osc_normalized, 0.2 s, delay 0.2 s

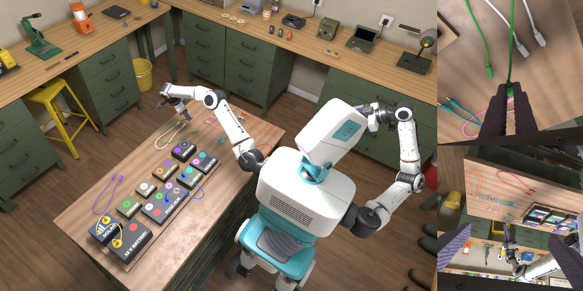R 382 21 381, -15 78 -61, -98 -19 0, 128. L 241 752 98, 36 -16 -92, 43 90 1, 11. Base. Camera -656 -78 1325, 52 36 -77, 58 -81 1

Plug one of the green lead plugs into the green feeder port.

[0.000, 0.000, 0.000, 0.000, 0.000, 0.000, -1.00, -0.175, -0.036, 0.250, 0.112, 0.230, 0.002, 1.00, 0.000, 0.000, 0.000]
